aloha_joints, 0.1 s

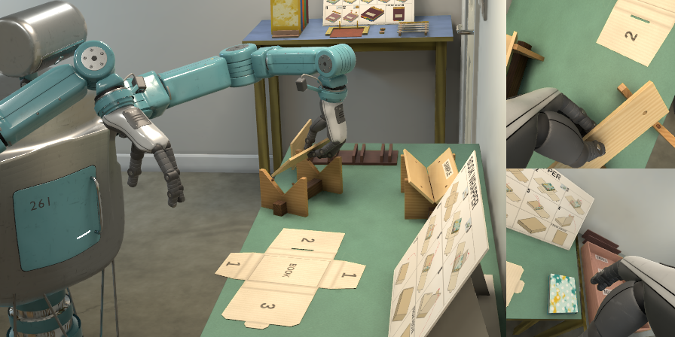R joints 119 19 -72 88 -111 100 -116, 585 -59 276, 0 0 -100, 100 0 0, 96, tips 15 -12 123, 21 106 124, 4 106 125. L joints -38 100 59 82 96 -106 10, 389 535 131, -70 -11 -71, -70 -12 71, 1, tips 15 -39 124, 21 -54 126, 4 -55 125. Torso joints 191. Base. Camera 1635 -818 777, -68 64 -35, 70 71 -6
[-0.659, 1.746, 1.025, 1.432, 1.678, -1.843, 0.181, 0.01, 0.015, -0.039, 0.124, 0.021, -0.054, 0.126, 0.004, -0.055, 0.125, 2.080, 0.323, -1.251, 1.528, -1.940, 1.739, -2.026, 1.00, 0.015, -0.012, 0.123, 0.021, 0.106, 0.124, 0.004, 0.106, 0.125, 0.191, 0.000, 0.000, 0.000]

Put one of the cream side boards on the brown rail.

[-0.728, 1.741, 1.034, 1.443, 1.686, -1.781, 0.186, 0.00, 0.017, -0.055, 0.118, 0.020, -0.043, 0.121, 0.004, -0.051, 0.123, 2.079, 0.324, -1.251, 1.528, -1.940, 1.738, -2.026, 1.00, 0.015, -0.012, 0.123, 0.021, 0.106, 0.124, 0.004, 0.106, 0.125, 0.191, 0.000, 0.000, 0.000]
